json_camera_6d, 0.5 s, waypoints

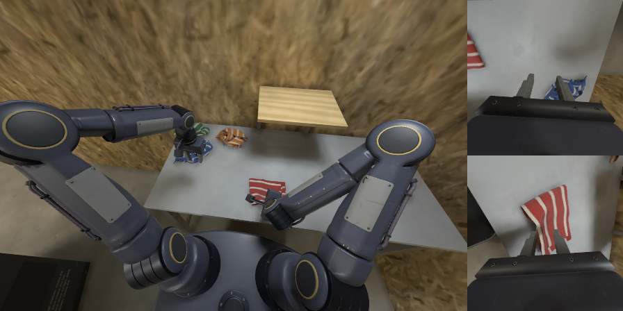R 147 194 680, 6 9 99, 28 -96 7, 34. L -171 14 685, 0 62 79, -97 -18 14, 45. Base. Head 8 52. Camera 730, 0 -61 -79
{"right": {"position": [0.147, 0.194, 0.680], "rotation": [-0.959, -0.270, 0.083, 0.276, -0.958, 0.074], "gripper": 0.034}, "left": {"position": [-0.171, 0.014, 0.685], "rotation": [-0.227, 0.768, -0.599, -0.974, -0.178, 0.141], "gripper": 0.045}, "base": [0.000, 0.000, 0.000], "head": [0.140, 0.907]}

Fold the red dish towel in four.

{"right": {"position": [0.133, 0.179, 0.691], "rotation": [-0.807, -0.589, 0.044, 0.589, -0.808, -0.032], "gripper": 0.040}, "left": {"position": [-0.171, 0.014, 0.684], "rotation": [-0.227, 0.768, -0.599, -0.974, -0.178, 0.141], "gripper": 0.045}, "base": [0.000, 0.000, 0.000], "head": [0.138, 0.907]}
